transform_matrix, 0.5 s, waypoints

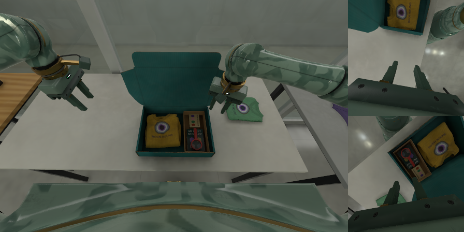R 406 -170 269, -2 6 -100, 39 92 5, 35. L 387 302 335, -1 -9 -100, -100 7 0, 43. Base. Head 0 57. Camera 99 0 690, 54 0 -84, 0 -100 0
right matrix: -0.923 0.385 -0.019 0.406 0.383 0.922 0.062 -0.170 0.041 0.050 -0.998 0.269; gripper: 0.035
left matrix: -0.069 -0.998 -0.008 0.387 -0.994 0.070 -0.089 0.302 0.090 0.002 -0.996 0.335; gripper: 0.043
base: 0.000 0.000 0.000
head: 0.000 1.000

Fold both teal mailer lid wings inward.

right matrix: -0.608 0.794 -0.022 0.424 0.783 0.604 0.149 -0.226 0.132 0.073 -0.989 0.312
left matrix: -0.031 -1.000 -0.002 0.426 -0.980 0.031 -0.199 0.279 0.199 -0.004 -0.980 0.347; gripper: 0.039
head: 0.000 0.998
